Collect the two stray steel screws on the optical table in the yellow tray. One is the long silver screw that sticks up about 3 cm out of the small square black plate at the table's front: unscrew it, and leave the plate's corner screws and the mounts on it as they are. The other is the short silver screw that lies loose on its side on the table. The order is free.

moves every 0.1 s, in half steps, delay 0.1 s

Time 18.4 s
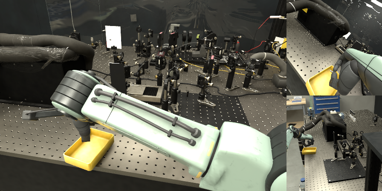C528 R459589363493599515491484598000t522544629i525566630m508553578r487551569e548544289

R502518499
R502536499500502500500
R504542499
R504540499
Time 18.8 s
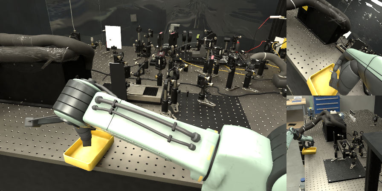C528 R459594363493599515492484598000t522544629i525566630m508553578r487551569e549544289

R503538497500502500500
R502534499
R500526500
R500520500
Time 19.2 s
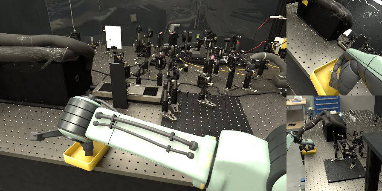C528 R460602363493599515492484598000t522544629i525566630m508553578r487551569e548544289

R500510500
hold
hold
Ri501497498
Rt500501500i500499500
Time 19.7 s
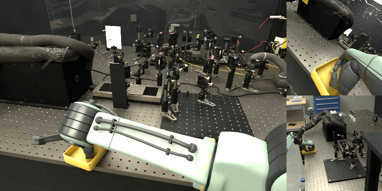C528 R460604363493599516492484598000t522544629i525566630m508553578r487551569e548544289

Rt500499500i500501500
hold
Rt500498500i500501500
Ri500502500
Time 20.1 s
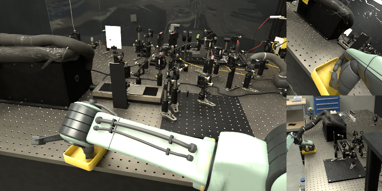C528 R460604363493599515492484598000t522543629i525567630m508553578r487551569e548544289

Rt500497500i499505500m500500502r500499502
Rt500496500i499506500m500499506r500498505
Rt500497500m500500507r500499506
Rt500499500m499500507r500499506
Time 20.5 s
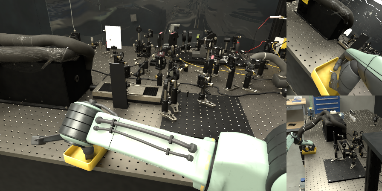C528 R460604363493599515492484598003t522540629i524571630m508553580r487550571e548544289

R500498500m499500505r500499505
R500486500m500500503r500499504
R500472500m500500502
R500466500m500500502
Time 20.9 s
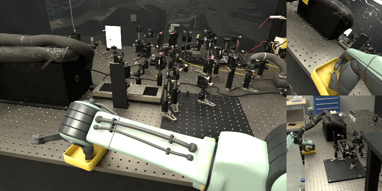C528 R460603363493599516492484598005t522539629i524574631m508552588r487548578e548544289

R500464500
R500458500
R500452500
R500446500
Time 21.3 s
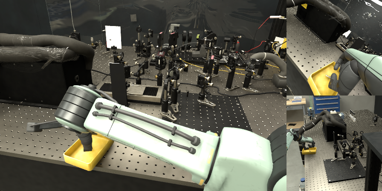C528 R460595363493599516492484598005t522539629i524574631m508552589r487548579e549544289

R500444500500500500500
R500464500
hold
hold
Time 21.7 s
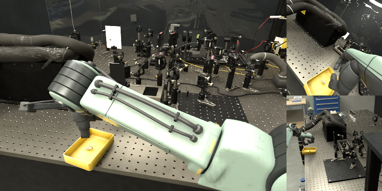C528 R459584363493599516492484598005t522539629i524574631m508552589r487548579e548544289

hold
Rt500496505i498505507
Rt500482516i496521517
Rt501465520i496539518
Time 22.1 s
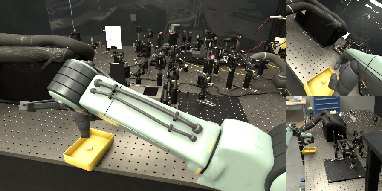C528 R459584363493599516492484598006t522538630i523575632m508552589r487548579e548544289

Rt500457514i497540511
Rt499469505i500530501
Rt497482499
Rt497492498
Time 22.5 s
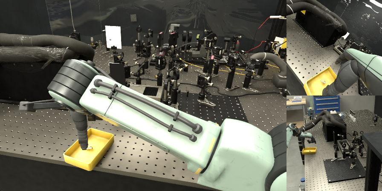C528 R459584363493599516492484598072t522495650i519620650m508552590r487548579e548544289

hold
R504496502501500502500t499501500i500499500
R522486513507500508500t500506501i500495501
R543476526513502512500t500510501i500492501
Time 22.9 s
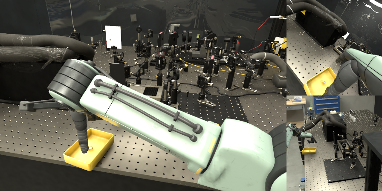C528 R460584363493598516493483598081t520488648i520624649m508552590r487548579e548544289

R556470534517502517500t500511500i500491501
R557466535518502518500t500511500i500490501
R557466535518504518500t500510500i500490500
R558466537520504520500t500511500i500489500
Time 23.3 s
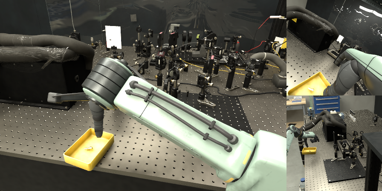C528 R470577370482594527496472596063t520501649i520614650m508552590r487548579e560550286

R562464539523504520500t500511500i500489500
R566462540523502520500t500511500i500489500
R568462542522502523500t500510500i500489500
R570462545522504523500t500510500i500489500
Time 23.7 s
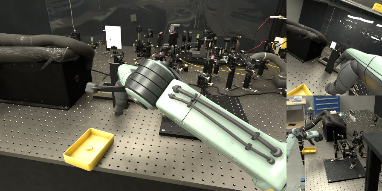C528 R483569379469585542503457590043t520514649i520600650m508552590r487548579e573555282

R573460548521506519500t500509500i500489500
R573458551515506514500t499509500i500489500
R575458554505508506500t500509500i501489500
R577458555497510497500t500510500i500495500
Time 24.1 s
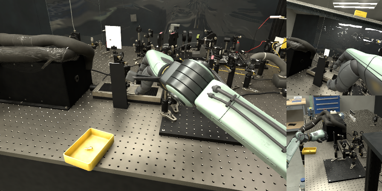C528 R498560390459574554513446583025t520525649i520586650m508552590r487548579e583557279

R577458555489510491500t500503500i500494500
R575458557481510484500t500504500i500496500
R573464561477510480500t500502499i500496499
R572472565473508481500t501511497i502489497m500500497r500500498
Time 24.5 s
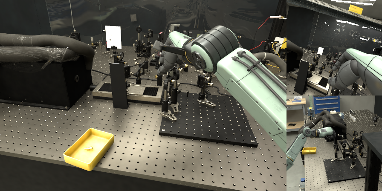C528 R515551402467580550516452586014t519532649i520579650m508552590r487548579e582556285

R567490569469504485500t500502500i500499500m500501500r500500501
R560506570467500489500t500504499i500496499m500500499r500500499
R549522566468496493500t500508498i501492498m500500497r500500497
R539532564466494497500t500499500i500501500m500500501r500500501
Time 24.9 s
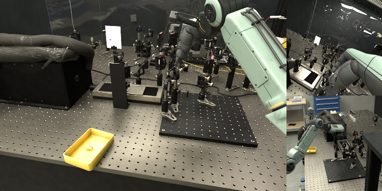C528 R530549416478592531514471595007t520538648i521574649m508553589r487548579e577550304

R535538562465492499500t500496502i499506502r500500502
R532538562466492500500
R531538560469492500500
R530536556470492499500t500499500
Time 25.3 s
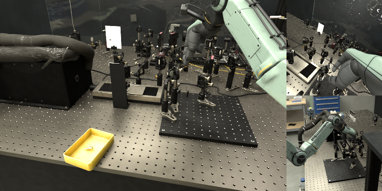C528 R538557429478597504507497600008t520537649i521576650m508553589r487548580e578540322

R526538549474494501500
R522542541479496500500
R519548534482496500500
R511558522487498500500
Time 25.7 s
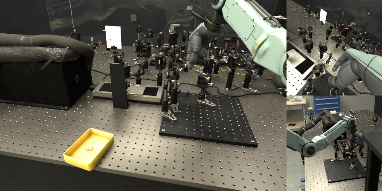C528 R544566439478596482502519598010t520536649i521577650m508553590r487549580e580528338

R508568509494500500500
R503568500499500498500
R499562496
R496556493
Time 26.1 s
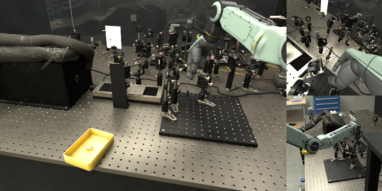C528 R547579442479594474500526596010t520536649i521577650m508553590r487549580e581523343

R498548494
R499528496
R499510498
hold
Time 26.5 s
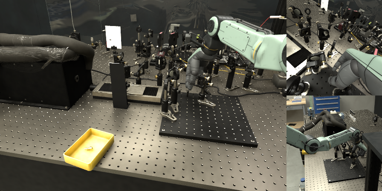C528 R546589441479594475500526597010t520536649i521577650m508553590r487549580e581525341

R500498500
R500500500
R499514498
R497526497
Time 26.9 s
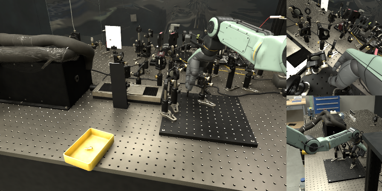C528 R546590441479595475500525597010t520536649i521577650m508553590r487549580e581525341

R497528500
R497522503
R504514507
R510506512
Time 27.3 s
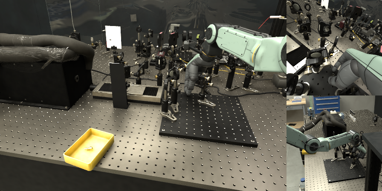C528 R545595441479594475500526597010t520536649i521577650m508553590r487549580e580524342

R514500520
R512500524
R504500526
R492498525t501506499
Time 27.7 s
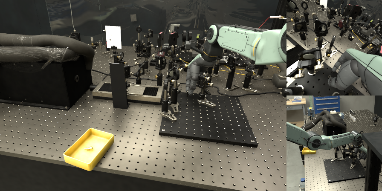C528 R548596445479594475500526597014t518531649i521577650m508553590r487549580e581519346

R483496517
R474498507t505506499
R474500491t506502500
R479500481t506499501
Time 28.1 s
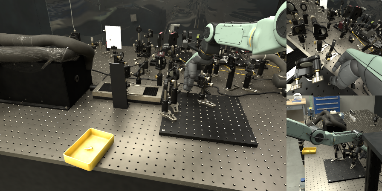C528 R545595448479594475500526597006t518540648i521577650m508553590r487549580e579512351

R495502475t503497501
R509500477t501496501
R518500484
R523500496t498497500
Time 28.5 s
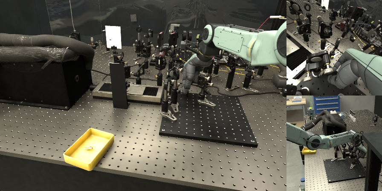C528 R544595443479595476501525597008t523537649i521577650m508553590r487549580e579520345

R521500509t497499500
R516500518t496501500
R505498525t496504499
R497496527t497507499
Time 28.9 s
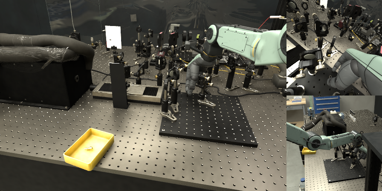C528 R548596444479595475500526597017t519529650i521577650m508553590r487549580e581520346

R484496519t501509498
R475498508t504509499
R474500494t506504499
R477500483
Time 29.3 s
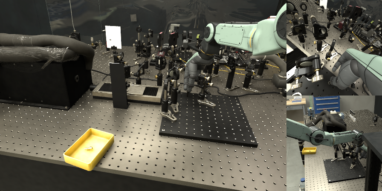C528 R545595448479594475500526597005t515540647i521577650m508553590r487549580e579513351

R492500475t505497501
R506500476t502495501
R518500484t500494502
R525500495t498495501
